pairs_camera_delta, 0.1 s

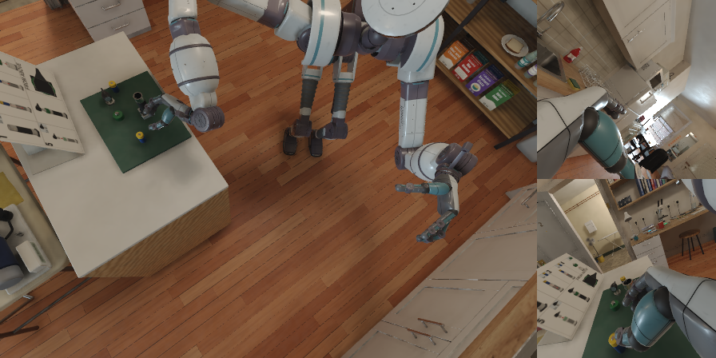R -434 -223 1038, -84 40 36, -31 -91 28, 44, tips 21 26 153, 30 90 154, 6 90 154. L 398 88 771, -96 24 -14, -27 -88 39, 119, tips 21 13 152, 30 -130 154, 6 -130 154. Base. Camera 1070, 11 -32 -94

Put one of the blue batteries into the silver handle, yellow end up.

R: position x=-4 y=+9 z=+7 rotation rx=+0.0 ry=+0.1 rz=-0.1 grip=-1 thumb thumb_x=+0 thumb_y=+1 thumb_z=+0 index index_x=+0 index_y=+0 index_z=+0 middle middle_x=+0 middle_y=+0 middle_z=+0 | L: position x=+0 y=+0 z=+0 | base forward=+0 left=+0 turn_left=+0.0
